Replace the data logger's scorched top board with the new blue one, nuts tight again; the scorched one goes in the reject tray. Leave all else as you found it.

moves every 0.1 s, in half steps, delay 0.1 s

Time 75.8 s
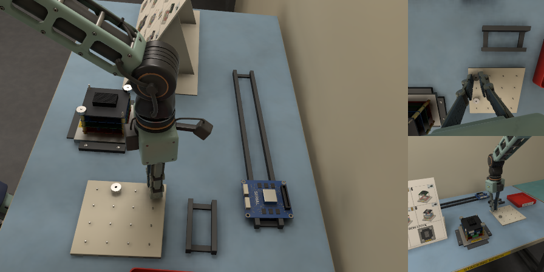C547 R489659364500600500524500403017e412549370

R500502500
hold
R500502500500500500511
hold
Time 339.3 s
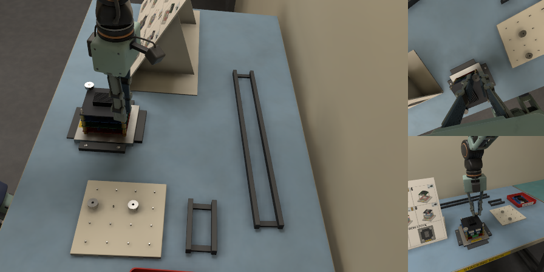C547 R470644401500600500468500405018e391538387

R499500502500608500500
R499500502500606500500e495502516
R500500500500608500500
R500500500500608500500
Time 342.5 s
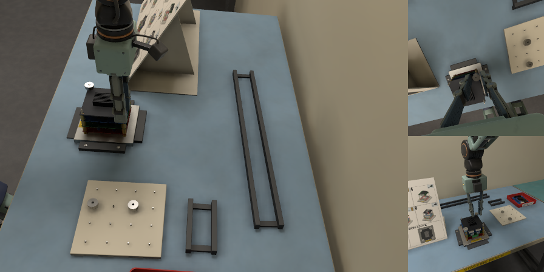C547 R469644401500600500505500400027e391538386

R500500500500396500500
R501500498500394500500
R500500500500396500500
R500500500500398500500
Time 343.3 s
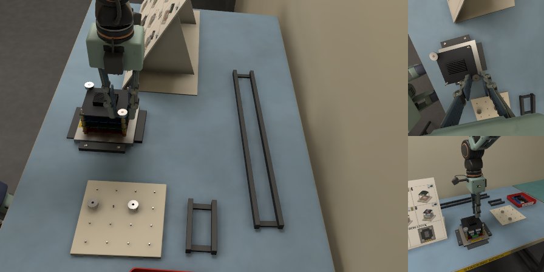C547 R470644401500600500600500509027e391538382

R500500500500396500500e500500500
R500500500500396500500
R500500500498400499500
R500500500498410499500
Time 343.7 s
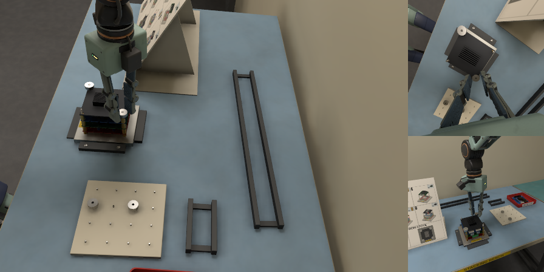C547 R470644401500600500563500577027e392538381

R500500500500434500482
R500500500500490500500
R500500500500546500500
R500500500500584500500
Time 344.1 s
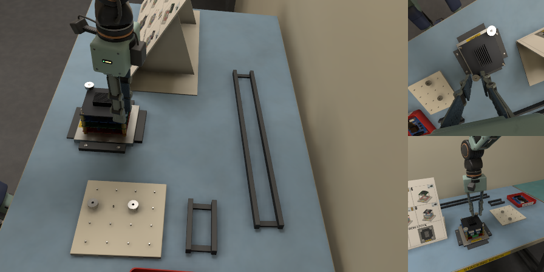C547 R470644401500600500525500597022e392538380

R500500500500602500500
R500500500500606500500
R500500500500610500500
R500500500500608500500
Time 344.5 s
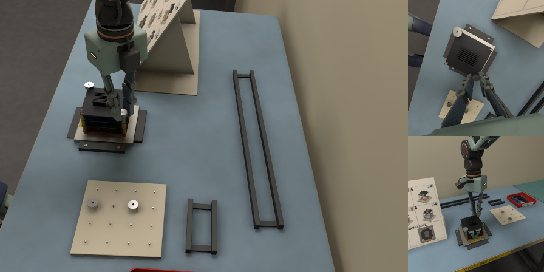C547 R470644401500600500583500556017e392538382

R500500500501610498500
R500500500501610498500
R500498500500608500500
R500500500500610500500
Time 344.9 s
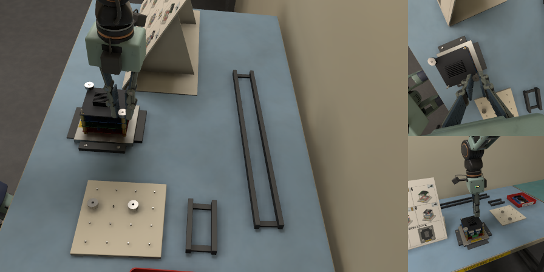C547 R470644401500600500597500477017e391538384

R500500500500610500500
R500500500500612500500
R499500502500610500500
R497498500500596500500
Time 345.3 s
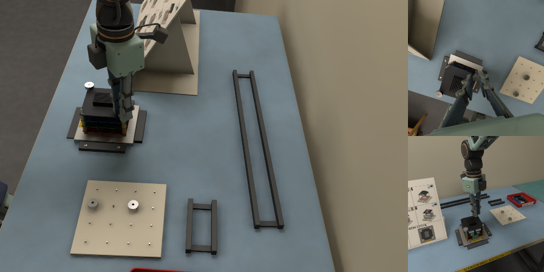C547 R470644401500600500549500413017e391538386

R497498500500576500500
R499498502500552500500
R499498502500532500500
R499498502500524500500
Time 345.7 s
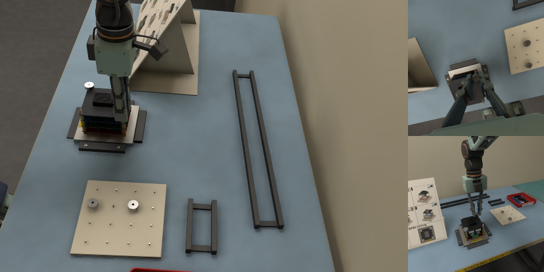C547 R470644401500600500493500400017e391538387

R499498502500522500500
R499498502500522500500
R500498503500522500500
R500498503500522500500
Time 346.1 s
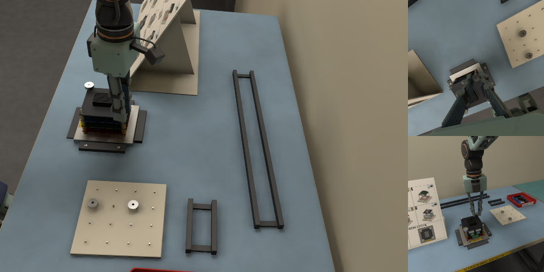C547 R470644401500600500478500402017e390538387

R500498503500522500500
R499498502500522500500
R499498502500522500500
R500498503500522500500
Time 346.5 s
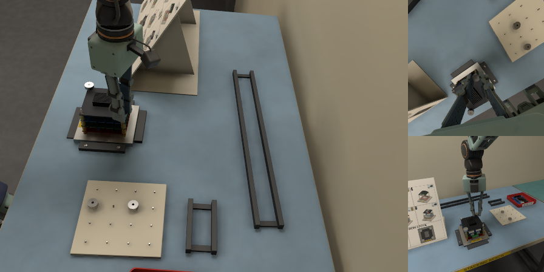C547 R470644401500600500461500408017e390538388

R500498503500522500500
R500498503501522498500
R500498503501522498500
R500498503500522500500
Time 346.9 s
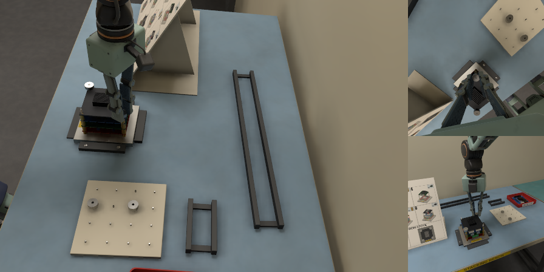C547 R470644401500600500446500416017e390538388

R500498503500522500500
R500498503500522500500
R500498503500522500500
R500498503501522498500
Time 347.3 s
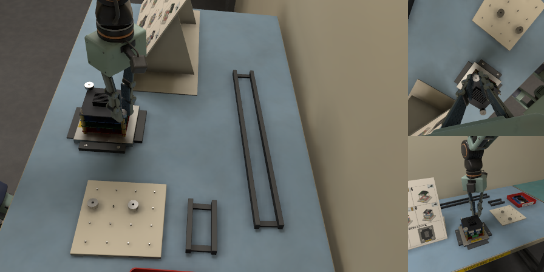C547 R470644401500600499433500425017e390538389

R500498503501522498500
R500498503500522500500
R500498503500522500500
R500498503500522500500
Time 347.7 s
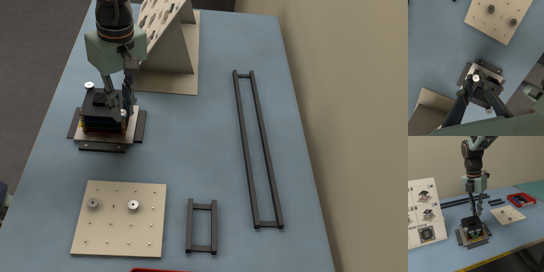C547 R470644401500600499422500437017e390538389

R500500500500500500500
R500500500500490500500
hold
hold
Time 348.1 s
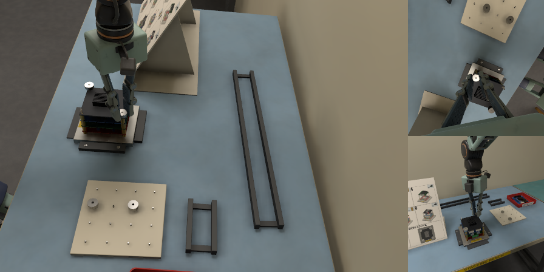C547 R470644401500600499420500441017e390538389

hold
R500500500500498500511
hold
hold
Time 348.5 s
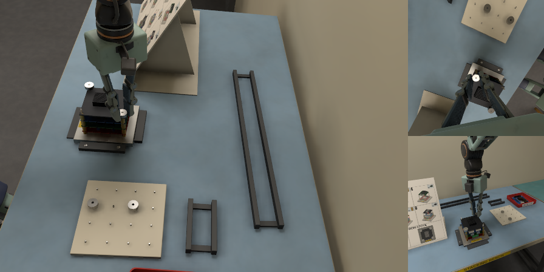C547 R470644401500600499420500440023e390538389

hold
hold
R500488500
R500474500
R498470486500482500500
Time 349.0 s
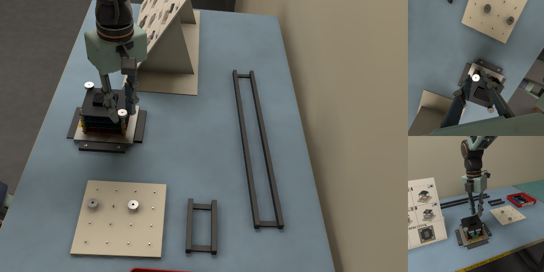C547 R470643401500600499420500440028e390538389

R495474468500458500500
R490484447500434500500
R487494432500414500500
R486500426502404501500
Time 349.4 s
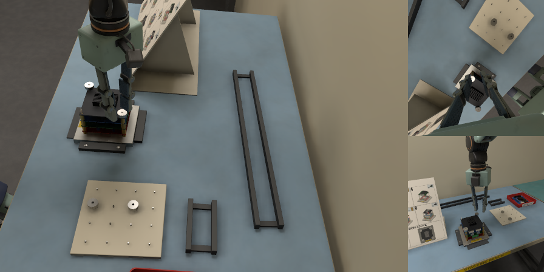C547 R468637394501600499441500419028e386537385

R486500426502402501500
R485500428499404502500
R486500426497402500500
R486502426499402502500
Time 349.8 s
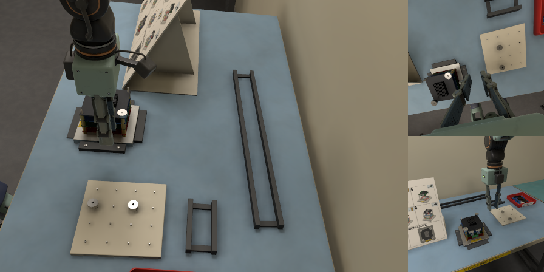C547 R465637378500600501511501401028e383536380

R486502426499402502500
R489508436500404500500
R489518446498404499500
R492542455497430500500
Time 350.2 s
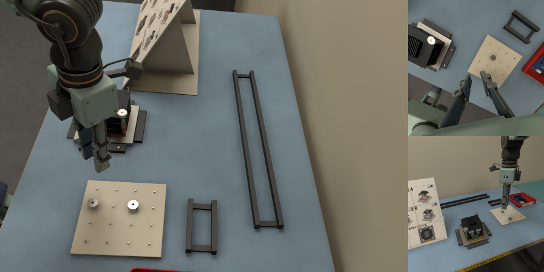C547 R462638362500600501575501434028e382535377

R495566468499470502500
R499564482500492500500
R498544493
R497522500
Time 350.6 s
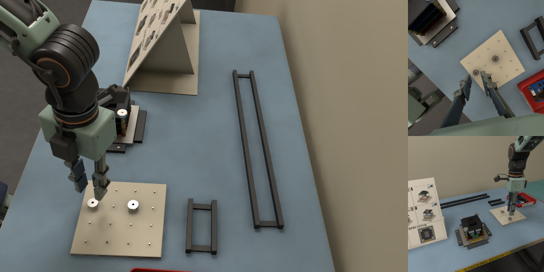C547 R461650355500600501592501461028e387537375

R500510500
hold
hold
hold
hold
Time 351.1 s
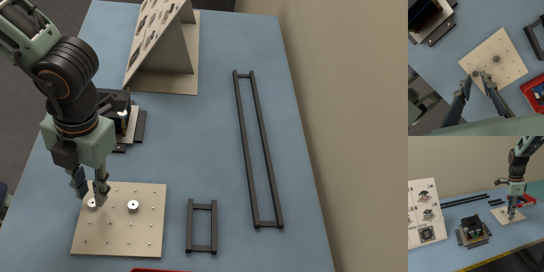C547 R461653355500600500592500461028e389537375

hold
R499514502
R498528503
R498532503
R499526502
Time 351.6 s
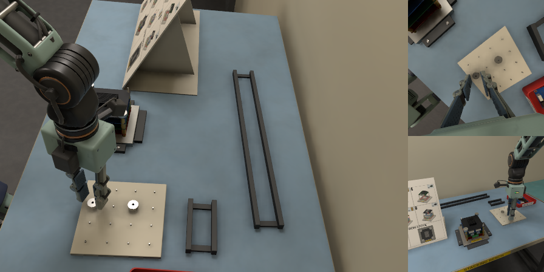C547 R460657355500600500592500461028e390538375

R500514500
hold
R500500500
R500500500500500500481
hold
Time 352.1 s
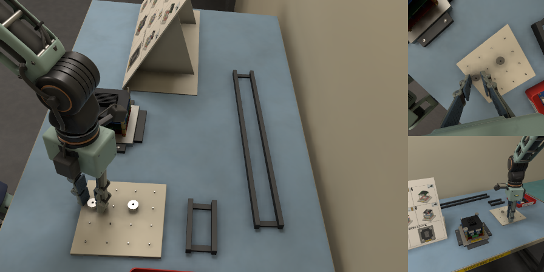C547 R460660355500600500592500461028e392538374

hold
hold
hold
hold
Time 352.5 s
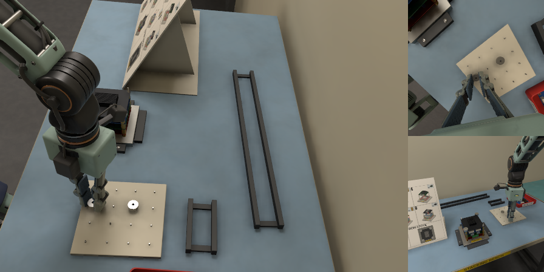C547 R460660355500600500592500461017e392538374

hold
hold
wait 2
R500486500
R500470500
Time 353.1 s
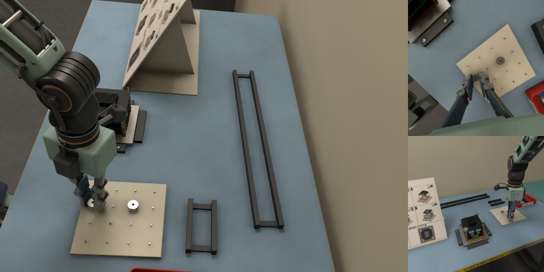C547 R460660355500600500592500461017e392538374

R500448500
R499430502
R498416506
R497414513500496500500
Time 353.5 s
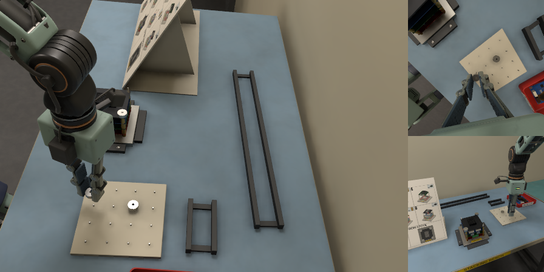C547 R460649355500600500592500461017e386536375

R492430529500470500500
R488456544499440502500
R487476556499420502500
R484490563502410501500
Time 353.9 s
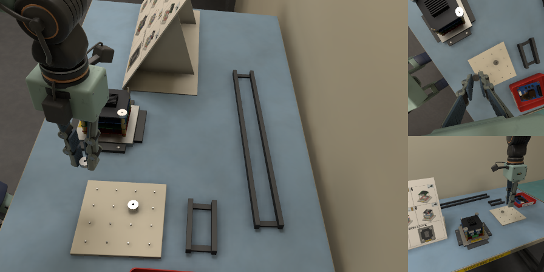C547 R459633361501600500599499483017e377534376

R480498568502408501500
R482500569500410500500
R483500571500410500500
R480500571502408501500
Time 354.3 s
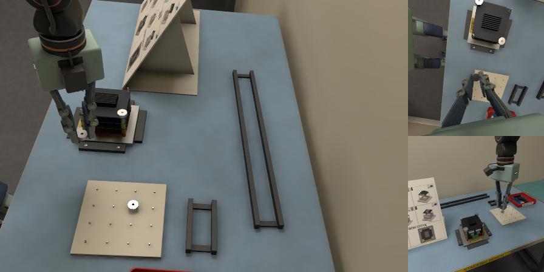C547 R455632376500600499586500550017e372533378

R480502571502408501500
R482500569502410501500
R483500565500416500500
R485500559500424500500
